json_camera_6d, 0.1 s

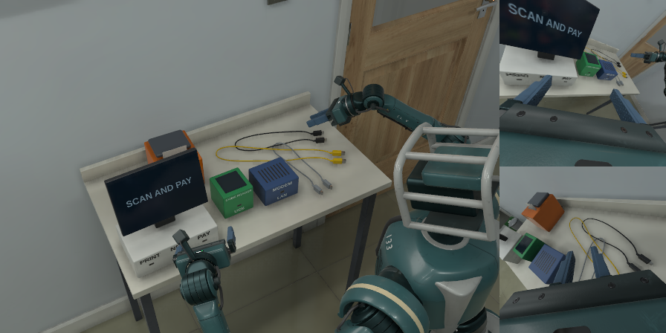R 200 -146 1635, -79 28 55, 37 -50 79, 31. L -102 173 1227, -1 -32 95, 95 -29 -9, 110. Base. Camera 1182, -2 -73 -68
{"right": {"position": [0.200, -0.146, 1.635], "rotation": [-0.494, -0.821, -0.287, 0.367, -0.495, 0.787], "gripper": 0.031}, "left": {"position": [-0.102, 0.173, 1.227], "rotation": [-0.300, -0.902, -0.311, 0.954, -0.286, -0.090], "gripper": 0.110}, "base": [0.000, 0.000, 0.000]}

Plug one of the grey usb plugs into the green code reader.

{"right": {"position": [0.189, -0.128, 1.666], "rotation": [-0.475, -0.839, -0.264, 0.512, -0.508, 0.693], "gripper": 0.031}, "left": {"position": [-0.102, 0.173, 1.227], "rotation": [-0.300, -0.902, -0.311, 0.954, -0.286, -0.091], "gripper": 0.110}, "base": [0.000, 0.000, 0.000]}
